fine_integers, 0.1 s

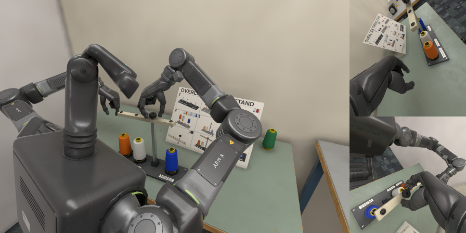R 401 99 1007, -1 0 -100, -68 73 1, 36, tips 15 22 125, 23 72 126, 6 72 126, -9 40 65, -21 39 59. L 404 401 908, 0 0 -100, -50 87 0, 17, tips 15 -25 124, 15 -70 126, 6 -43 74, -9 -40 66, -21 -39 59. Base. Camera -30 -364 1333, 68 56 -47, 64 -77 1
40085,9906,100681,11505,-29194,-80,3568,1463,2160,12465,2344,7227,12572,597,7229,12556,-949,3993,6541,-2128,3947,5902,40446,40129,90843,-8096,30334,-32,1663,1544,-2485,12434,1507,-6957,12587,612,-4339,7392,-950,-3996,6621,-2107,-3938,5924,0,0,0

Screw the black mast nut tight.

40214,9955,100621,16750,-26570,48,2894,1463,2610,12465,2344,6777,12572,597,6828,12556,-951,3999,6507,-2112,3947,5906,40458,40120,90785,-8093,30346,-42,1647,1502,-2431,12435,1508,-6947,12517,625,-4355,7392,-958,-4028,6550,-2129,-3945,5915,-11,-13,-2
